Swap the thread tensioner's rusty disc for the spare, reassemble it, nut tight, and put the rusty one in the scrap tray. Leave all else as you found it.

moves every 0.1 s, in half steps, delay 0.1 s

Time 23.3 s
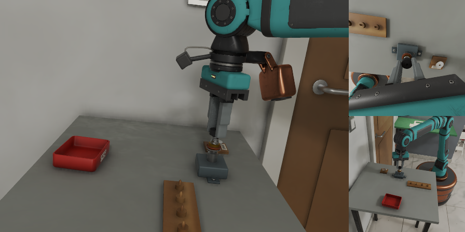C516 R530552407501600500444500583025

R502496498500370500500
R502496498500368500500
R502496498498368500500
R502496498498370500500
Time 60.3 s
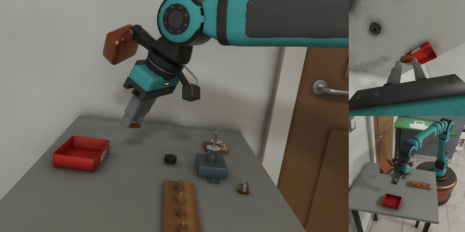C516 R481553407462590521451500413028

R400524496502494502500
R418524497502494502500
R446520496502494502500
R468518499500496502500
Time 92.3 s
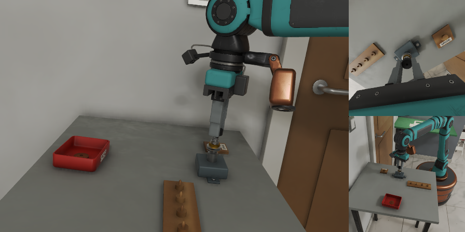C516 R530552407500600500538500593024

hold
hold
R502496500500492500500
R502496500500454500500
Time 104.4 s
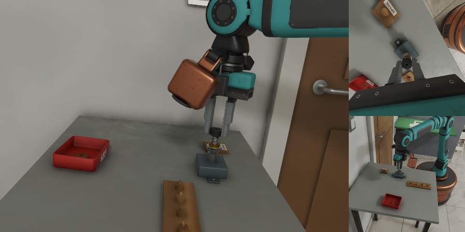C516 R530552407500600500580500440025

R502496498502632500500
R502496498502632500500
R502496498502630500500
R502496498502630500500
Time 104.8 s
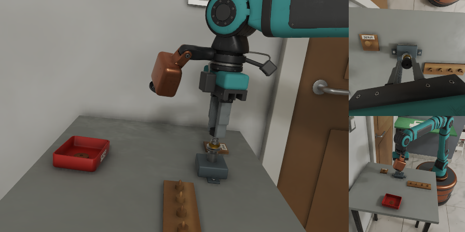C516 R530552407500600500518500402025

R502496498502630500500
R502496498502630500500
R502496498502630500500
R502496498502632500500
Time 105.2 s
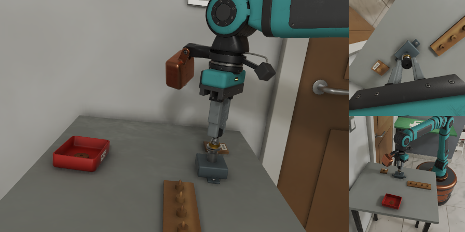C516 R530552407500600500440500420025

R502496498502632500500
R502496498500630498500
R502496498500630498500
R502496498500630500500
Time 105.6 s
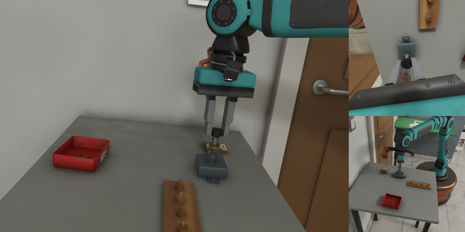C516 R530552407500600500400500502025

R502496498500630500500
R502496498500630500500
R502496498500630500500
R502496498500632500500
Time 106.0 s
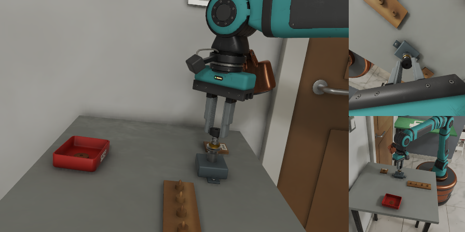C516 R530552407500600500434500575025

R502496498500632500500
R502496498500630500500
R502496498500630500500
R502496498500606500500
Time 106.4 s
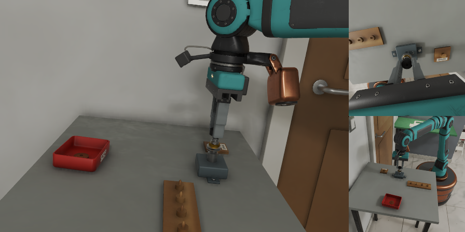C516 R530552407500600500512500599025

R502496498500562500500
hold
hold
hold
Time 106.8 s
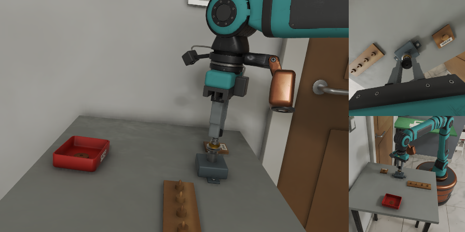C516 R530552407500600500538500592025

R502496498500500498510
R502496498500500500508
hold
hold
R504498500500492500500
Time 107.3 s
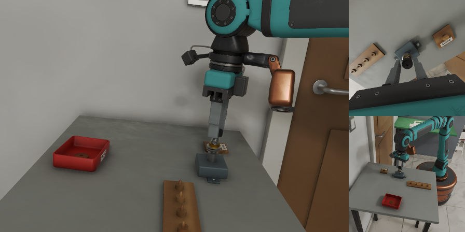C516 R530552407500600500538500592033

R502498500500456500500
R502498498500414500500
R502496498500384500500
R502496498500376500500
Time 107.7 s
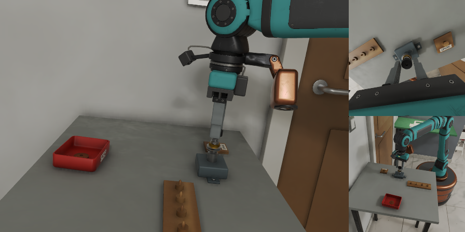C516 R530553407500600500514500599033

R502496498500374500500
R502498498500374500500
R502498498500374500500
R502496498500374500500
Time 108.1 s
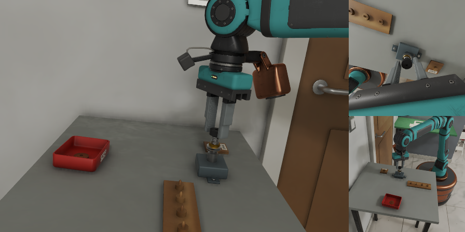C516 R530553407500600499431501573033

R502496498500376502500
R504496498500376502500
R504496500500376502500
R504496500500374500500
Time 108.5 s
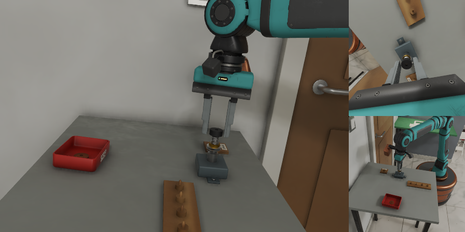C516 R530552407500600499401500512033

R502498500500374500500
R502498498500374502500
R502498498500376502500
R502496498500376502500
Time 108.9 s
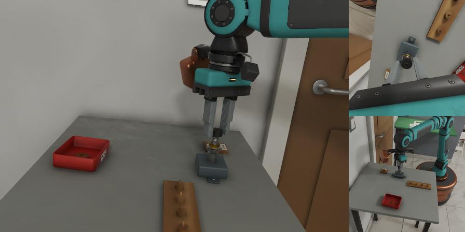C516 R530553407501600500423500436033

R502496498500376500500
R502496498500374500500
R502496498500374500500
R502496500498374502500
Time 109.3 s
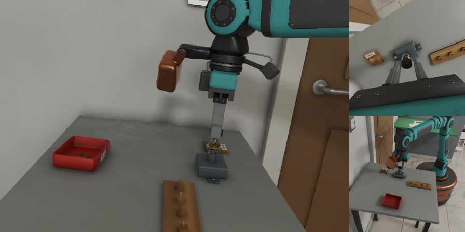C516 R530552407500600501502501400033

R502498500498376500500
R504498500498376500500
R502498498500376500500
R502496498500382500500
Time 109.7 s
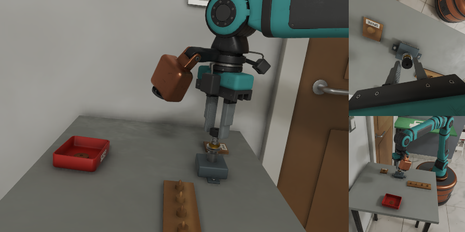C516 R530553407500600500566500425033

R502496498500420500500
R502496498498462500500
hold
R502496500500500500467
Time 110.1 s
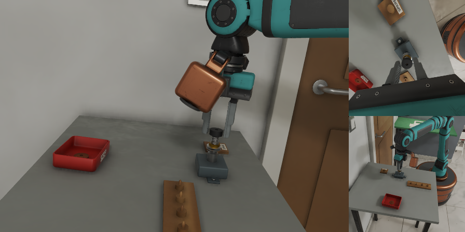C516 R530552407500600500596500471033

hold
hold
hold
R502498498500506500500
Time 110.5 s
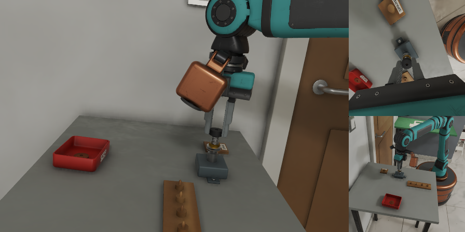C516 R530552407500600500596500471024

R502498498500544500500
R502498498500586500500
R502498498500616500500
R502498498502624500500
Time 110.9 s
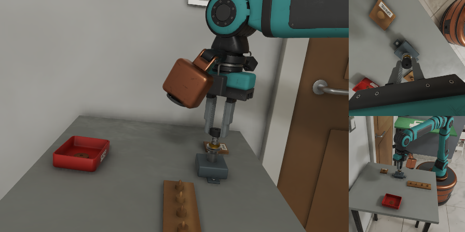C516 R530552407500600500581500441024

R502498498502626500500
R502498498502626500500
R502498498502626500500
R502498498502626500500
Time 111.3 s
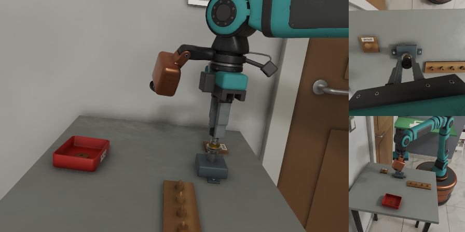C516 R530552407500600499513500401024

R502498498502626500500
R502498498502624498500
R502498498502624498500
R502498498502626498500
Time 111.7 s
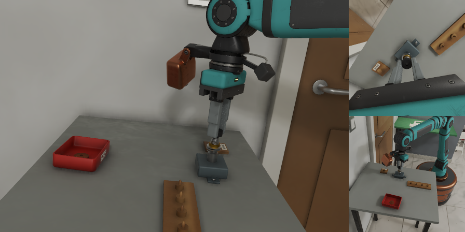C516 R530553407500600500438499422024

R502498498502626498500
R502498498502626498500
R502498498500624498500
R502498498500626498500
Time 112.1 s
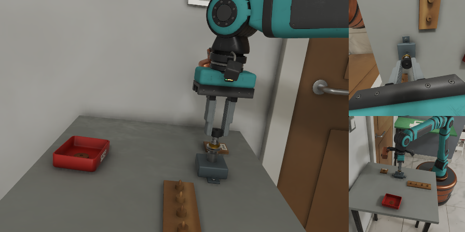C516 R530553407499600500400499490024

R502498498500626498500
R502498498500618498500
R502498498500582498500
hold
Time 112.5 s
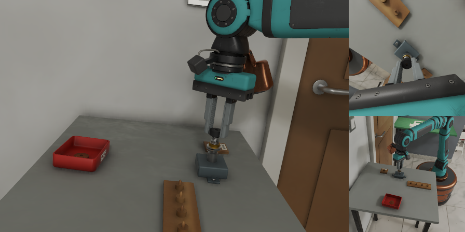C516 R530553407500600500424500565024

hold
hold
R502498498500504500516
hold
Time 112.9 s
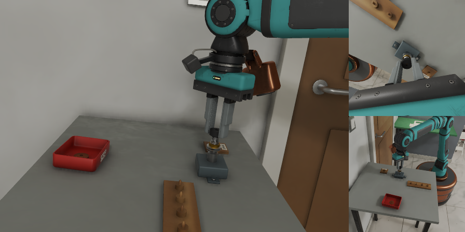C516 R530553407500600500427500568024

hold
hold
R504492500
R502480500
R504464498500500502540
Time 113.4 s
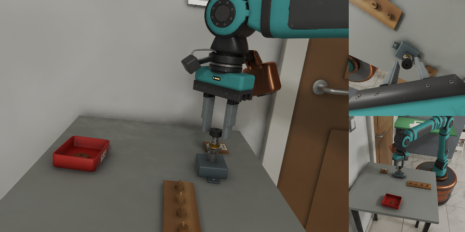C516 R530553407501600500428500569040

R508444494506500510540
R514428491513500519540
R523412485519500527540
R525406483521500529529
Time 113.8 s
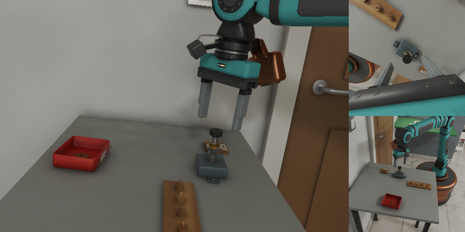C516 R531542406493600505428492569091

R523414483521500531500
R519430487519500529500
R514456491519498529500
R510478494519500527500
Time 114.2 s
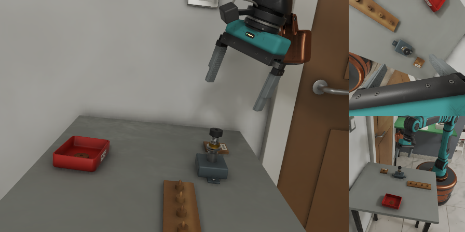C516 R534529404477596516431473567110

R506492496513500521500
hold
hold
hold
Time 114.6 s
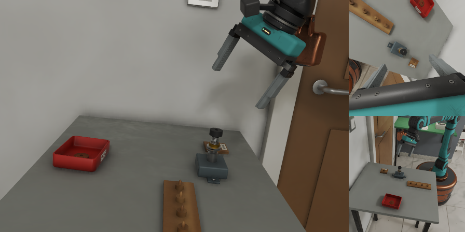C516 R536527403465591524436458564110

hold
hold
hold
hold
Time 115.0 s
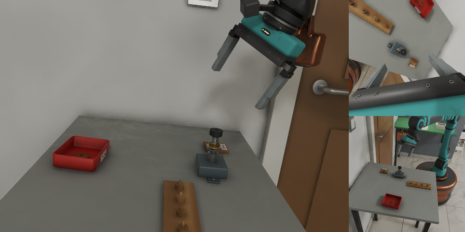C516 R535527403465591524436458564110

hold
hold
hold
hold
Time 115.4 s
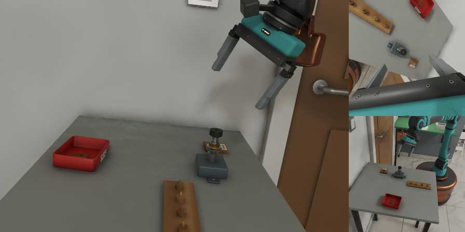C516 R535527403465591524436458564110

done
